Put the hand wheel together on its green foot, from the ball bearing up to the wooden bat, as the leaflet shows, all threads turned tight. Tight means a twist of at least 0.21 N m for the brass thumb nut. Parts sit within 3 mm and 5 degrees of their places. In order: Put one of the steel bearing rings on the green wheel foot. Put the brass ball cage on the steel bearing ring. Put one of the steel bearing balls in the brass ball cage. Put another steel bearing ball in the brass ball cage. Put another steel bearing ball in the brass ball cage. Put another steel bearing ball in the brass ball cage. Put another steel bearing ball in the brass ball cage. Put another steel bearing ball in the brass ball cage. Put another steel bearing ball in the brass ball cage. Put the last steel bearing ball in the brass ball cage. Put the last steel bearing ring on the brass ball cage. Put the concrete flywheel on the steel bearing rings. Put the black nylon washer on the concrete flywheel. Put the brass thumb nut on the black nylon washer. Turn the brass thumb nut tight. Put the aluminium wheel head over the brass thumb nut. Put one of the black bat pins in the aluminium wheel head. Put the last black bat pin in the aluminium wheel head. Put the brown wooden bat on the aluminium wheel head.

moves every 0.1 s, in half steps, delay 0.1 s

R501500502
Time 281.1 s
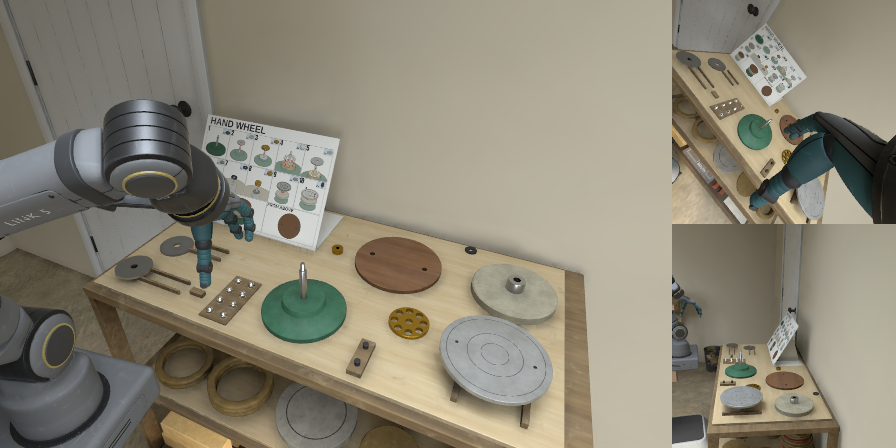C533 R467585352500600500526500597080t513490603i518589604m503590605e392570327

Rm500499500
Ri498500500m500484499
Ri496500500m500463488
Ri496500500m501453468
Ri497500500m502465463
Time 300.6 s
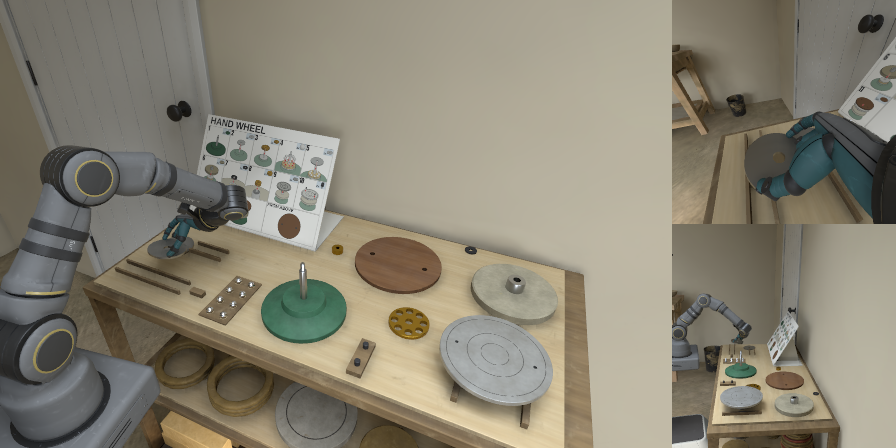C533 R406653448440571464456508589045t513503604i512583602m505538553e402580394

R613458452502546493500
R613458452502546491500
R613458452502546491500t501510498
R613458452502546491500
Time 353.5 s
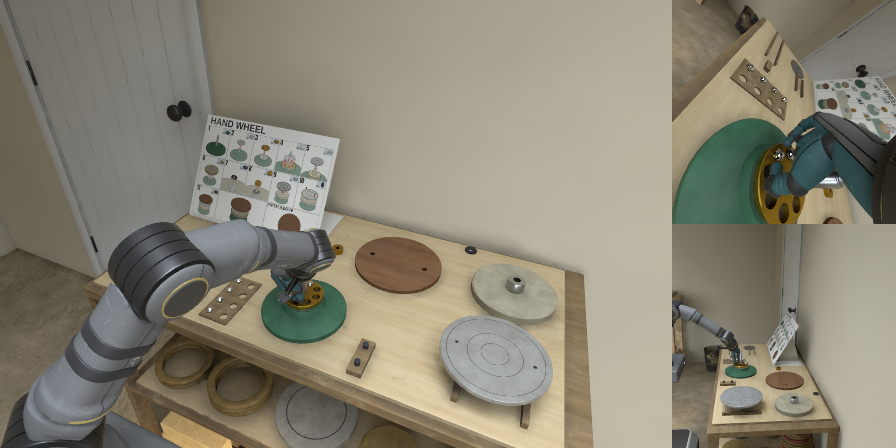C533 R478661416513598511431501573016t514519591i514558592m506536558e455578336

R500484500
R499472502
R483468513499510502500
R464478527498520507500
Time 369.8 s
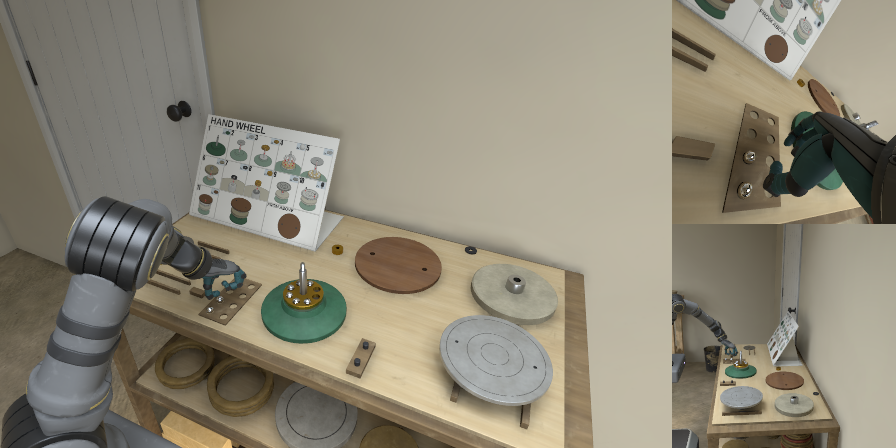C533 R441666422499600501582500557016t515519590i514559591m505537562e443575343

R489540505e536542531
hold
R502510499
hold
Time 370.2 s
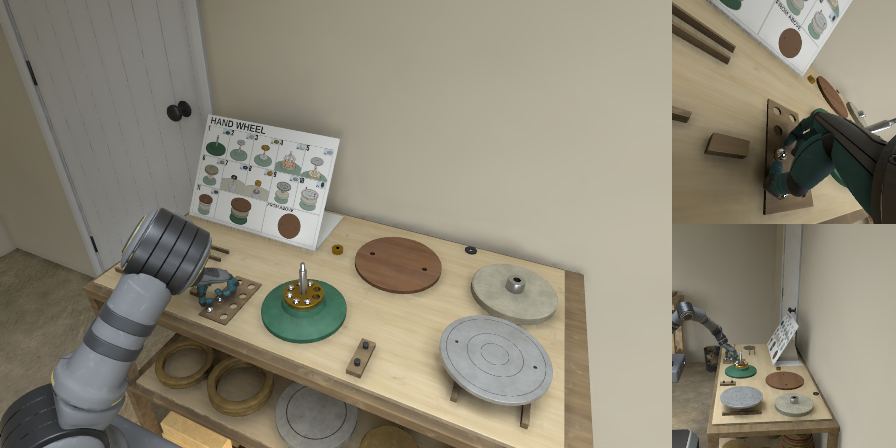C533 R437674424500600500583500556016t515519590i514559591m505537562e450583351

hold
hold
Rt500505500i500496500
hold
Ri501495500
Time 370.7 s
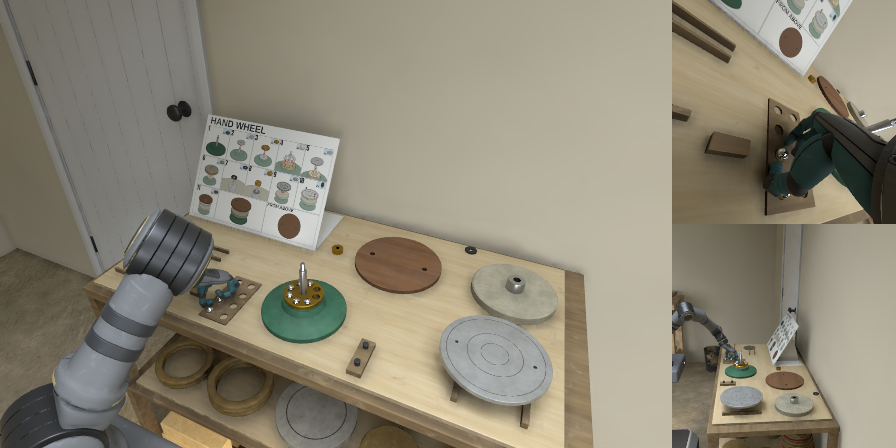C533 R437674424500600500583500556015t515520590i514558591m505537562e450583351

Ri501495500
Rt500501500i501495500
Rt500502500i500495500
Rt500503500i500495500
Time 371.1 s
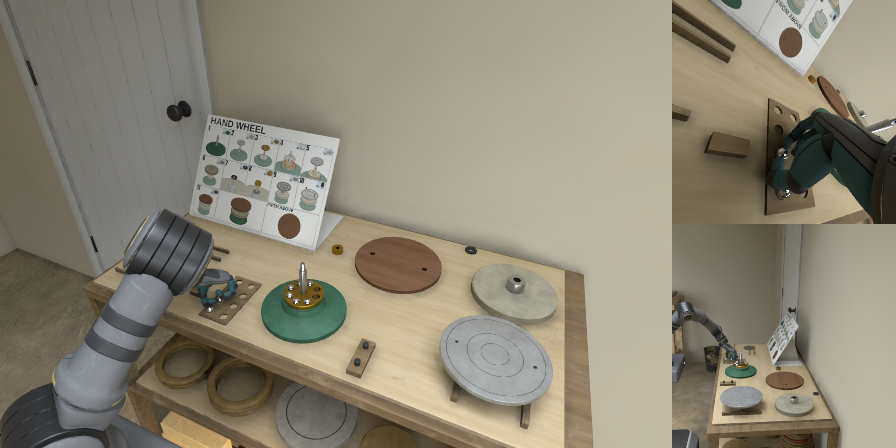C533 R437674424500600500583500556007t515525591i515552591m505537562e450583351

Rt500500499i499500500
Rt500501499i500498499
Rt500503498i501496498m500500498
Rt500505498i501494497m500500497
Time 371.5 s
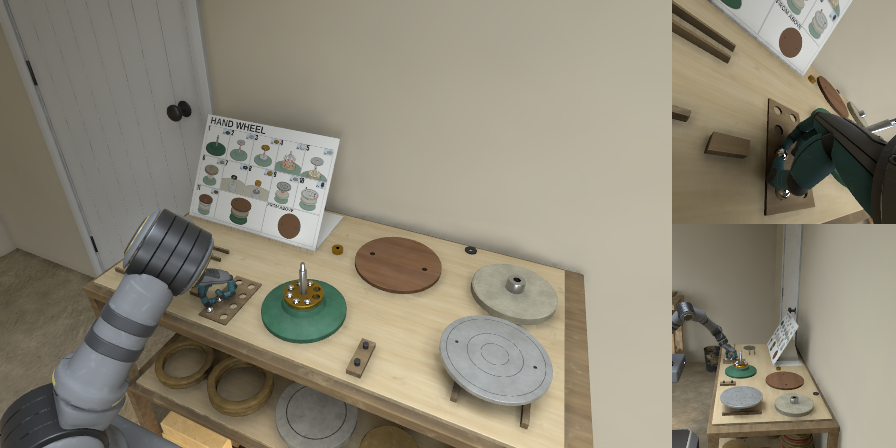C533 R437674424500600500583500556006t514525590i515551592m505537562e450583351

hold
R500494500t501506498i501494497m500500497
R502480499
R510466493501496502500m500500497
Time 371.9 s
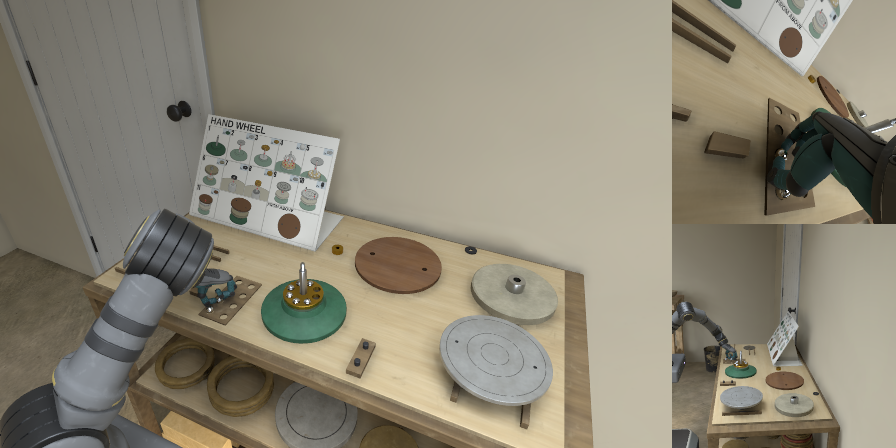C533 R437674424500600500583500556005t514526590i515550591m505537559e450583351

R530452481501486504500
R554446465503476503500
R577442450504466505500m500500498
R591442441502460508500
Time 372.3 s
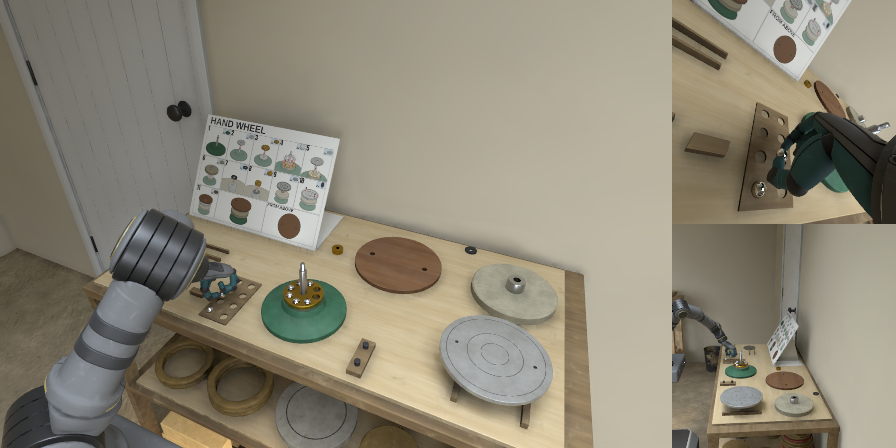C533 R441667421499600501579500561004t515526590i515550591m505537556e451578342

R598442437502456508500e521488356
R602446438502456508500m500501498e551524357
R609452444504456507500e574560365
R615460453504456507500e585590380
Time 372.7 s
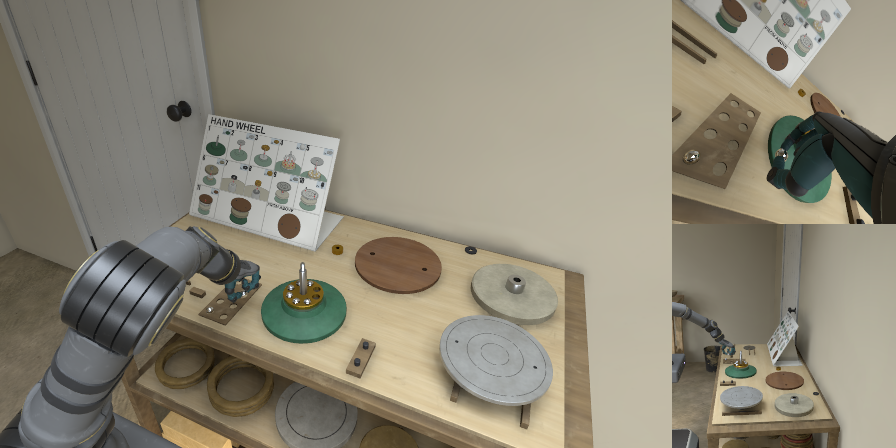C533 R457657411494600502561502579005t515526590i515549591m505537554e453575317

R622474461504454507500e587612407
R623488471504454507500e582622438
R619500485502454508500e573620472
R602506507502454508500e562602513
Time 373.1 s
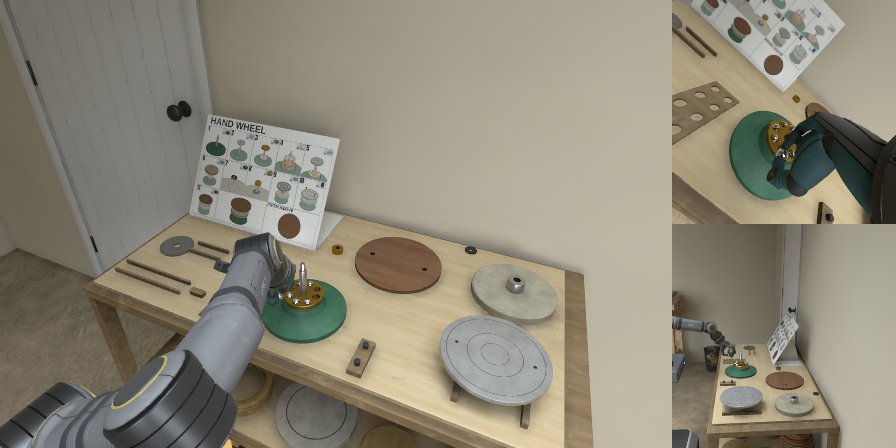C533 R477651403489599503537501593005t515526590i515549591m505538553e468592299

R570510544502456508500e551572558
R538518570504460505500e534536584
R516534573503470503500e523522583
R505544553502480501500e512512561
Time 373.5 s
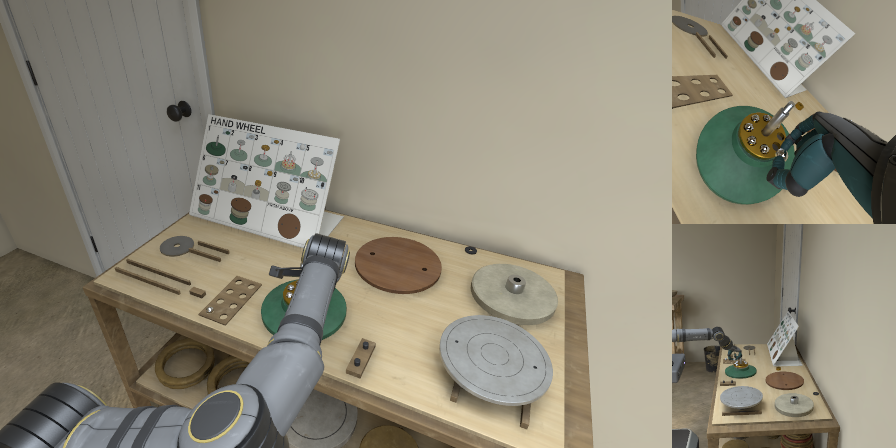C533 R491653408483599501511501599005t515526590i515549591m505538553e478607306

R502546529e504502534
R499536511
R499520502
hold
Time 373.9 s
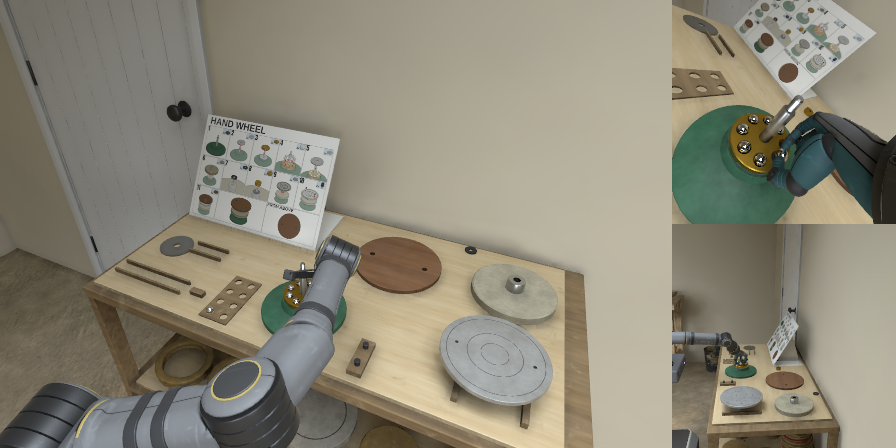C533 R492660415482598500502500600005t515526590i515549591m505538553e479608314

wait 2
Rt500505498
Rt500502499i500498499
Rt500499500i500501500
hold
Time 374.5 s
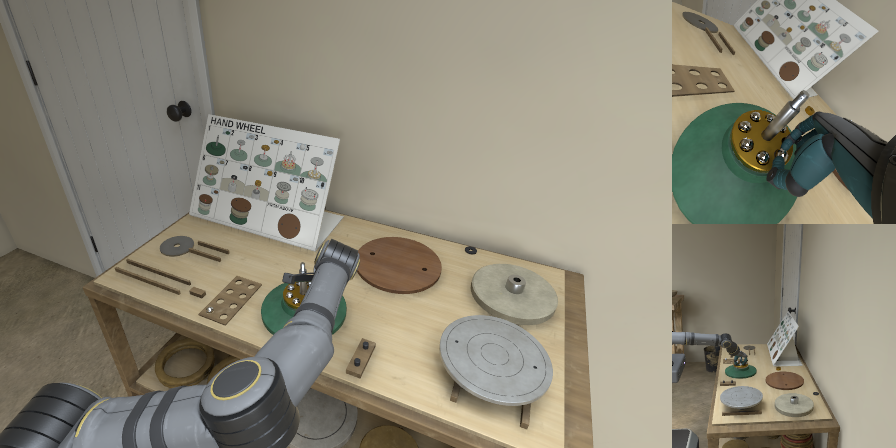C533 R492661415483598501503500600005t515526590i515550591m505538553e479608314

Rt500498500i500502500
Rt500497500i500502500
Rt499495500i499505500
Ri499507500m500499504
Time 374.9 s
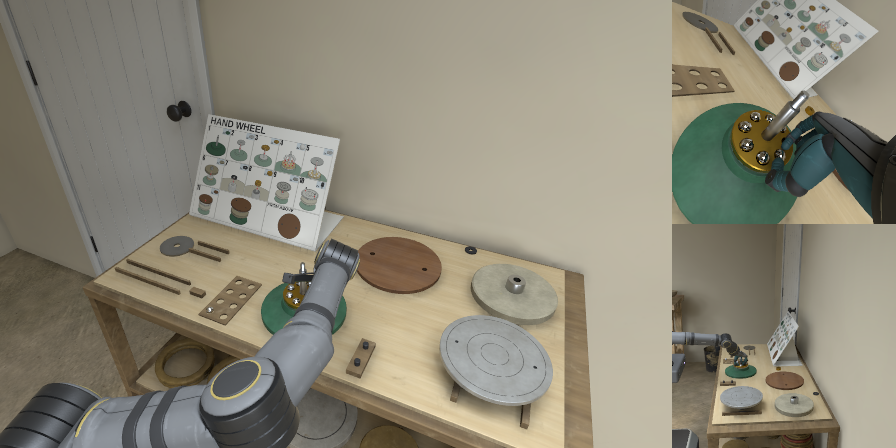C533 R492661415483598501503500600009t515523590i515552592m505538553e479608314

Rm500500505
Rm500500505
Rm500500505
R500486500m500499504
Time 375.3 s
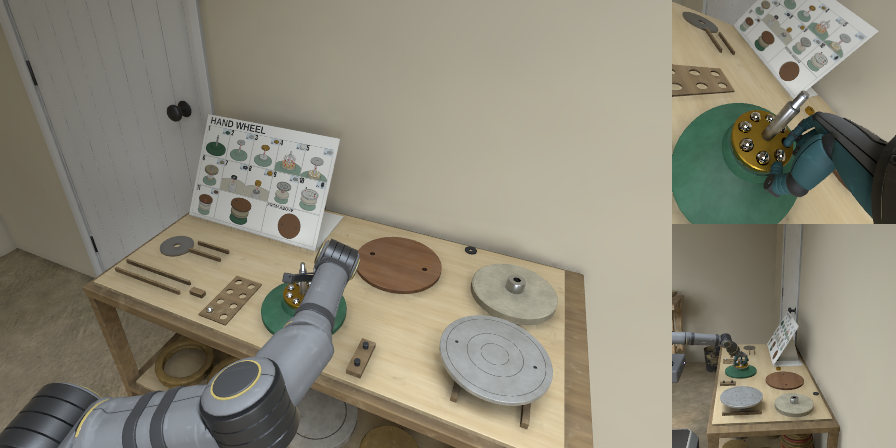C533 R492661415483598501503500600016t514520590i514559592m505537558e479608314

R500470500m500499503
R502452480499494498500m500500502
R501442456501488498500
R487444429503480495500
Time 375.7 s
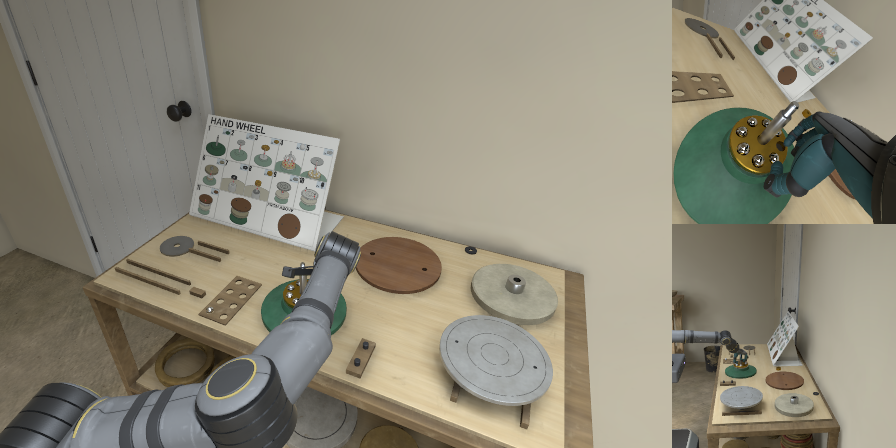C533 R492656413483599500501500600015t514520590i514559592m505536562e479606313

R463450419502472493500
R429468436502468491500
R398486466502468491500e485490458
R380508496500470494500e492492486
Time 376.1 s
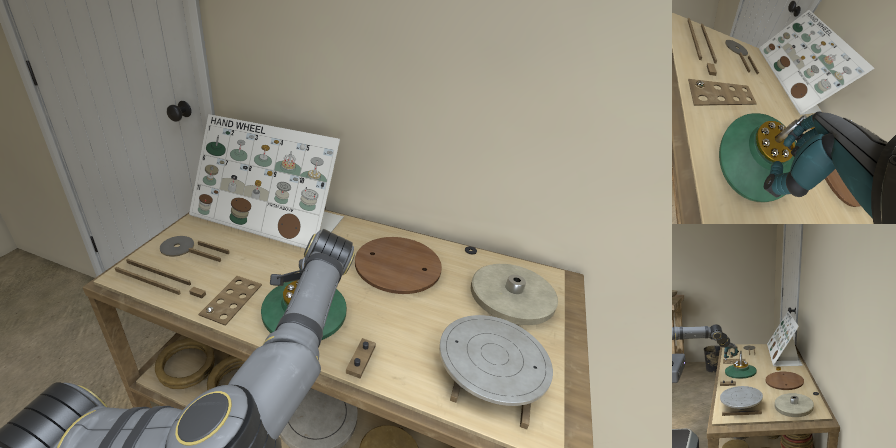C533 R485648401488599500485498599015t514520590i514559592m505537562e476604302

R375524516500470494500e499492511
R380538530502470493500e505494532
R384546539502470493500e510494547
R387550542502472493500e510494560
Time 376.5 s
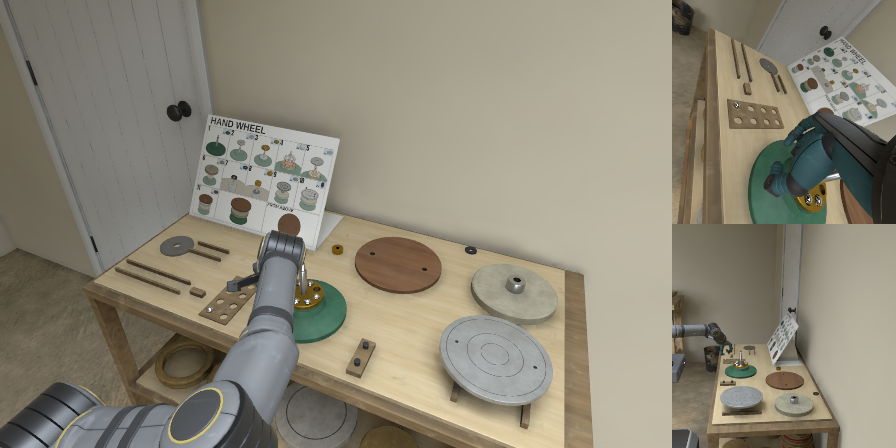C533 R464652404493600499468499595015t514520590i514559592m505537562e475602302

R388550544502472493500
R390550543502474493500
R393550540502474493500
R414556534503478495500
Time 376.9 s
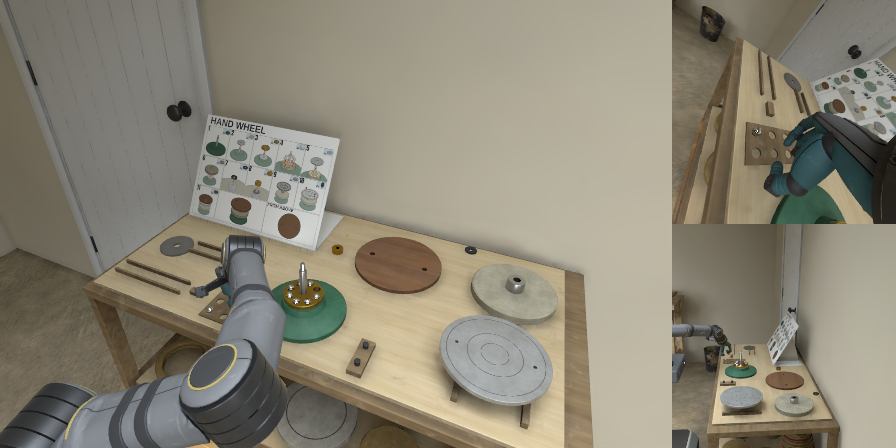C533 R444661412498600499452500588015t514520590i514559592m505537562e476600313

R438560523503484497500
R468556512
R487546504502496499500
R499528502
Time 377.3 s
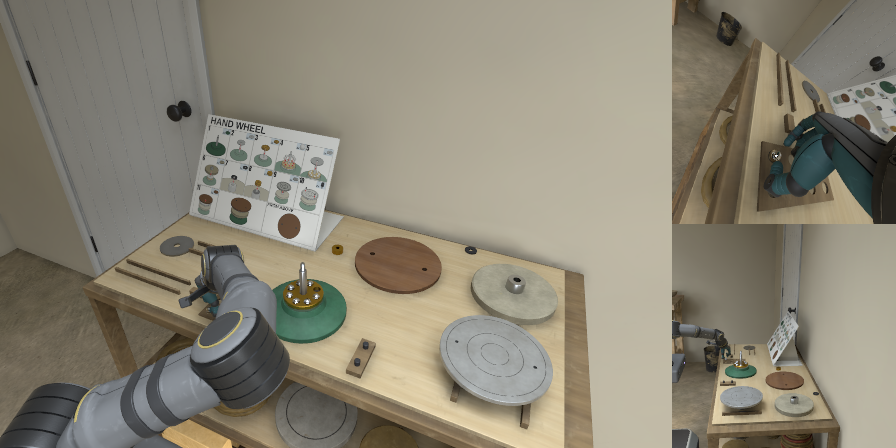C533 R434671416500600500444500583015t514520590i514559592m505537562e476600325

R501514502
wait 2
Rt500501500i500499500
Rt501505500i501495500
hold
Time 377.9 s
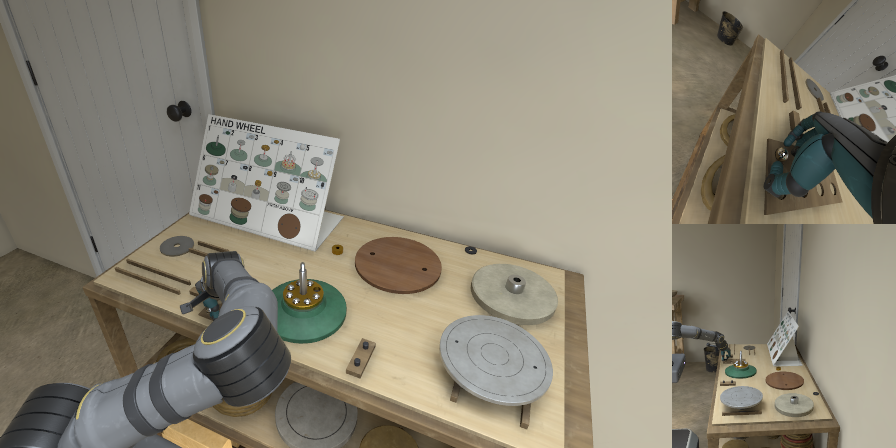C533 R434674416500600500444500583015t514520590i514559591m505537562e476601326

Ri501495500
Rt500502500i500495500
Ri500496500
Rt500502500i500496500
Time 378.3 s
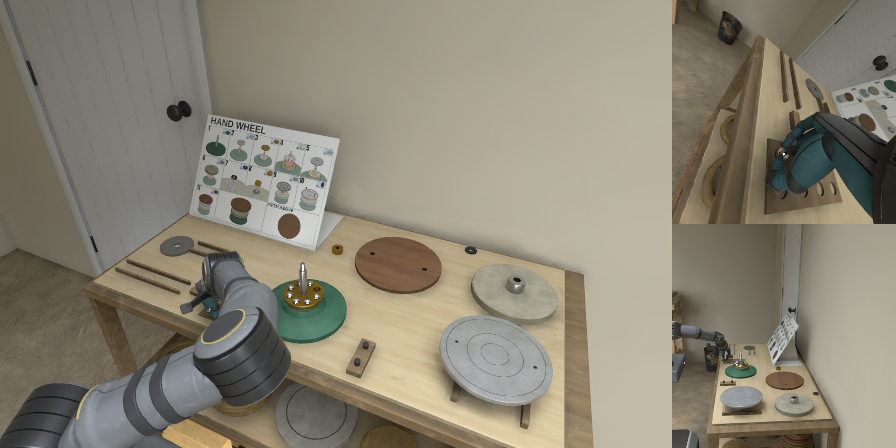C533 R434674416500600500444500583007t515525590i515552591m505537562e476601326

Rt500500501i500500501
Rt500501499i500498499m500500499
Rt501503498i501496498m500500497
R500500500t501505497i501495497
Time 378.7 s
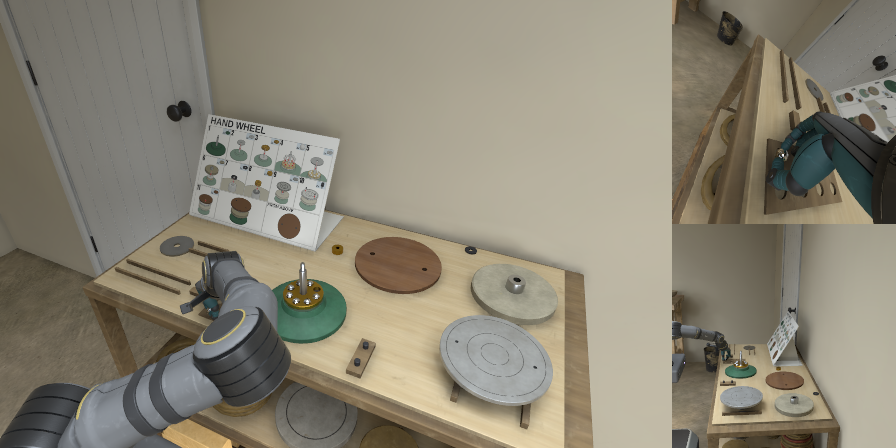C533 R434674416500600500444500583006t514525591i515551592m505537562e476601326

R500488500m500500497
R502476501t500506498i501494498m500500497
R518464511498502501500
R541460525499504502500m500500497
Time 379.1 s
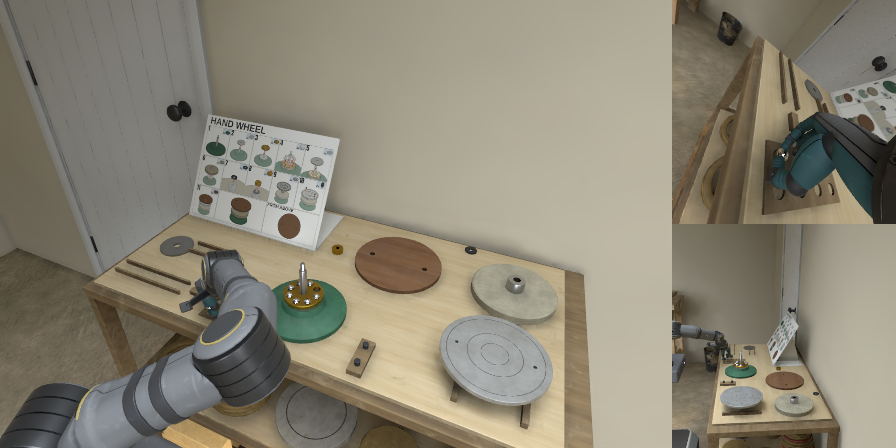C533 R434672416500600500444500583005t515526590i515550591m505537558e476600326

R567460543497506505500e513532509
R588462555496510507500e515540521
R599462564496510507500i501494497m500500498e510540534
R603462565496510507500e502526541
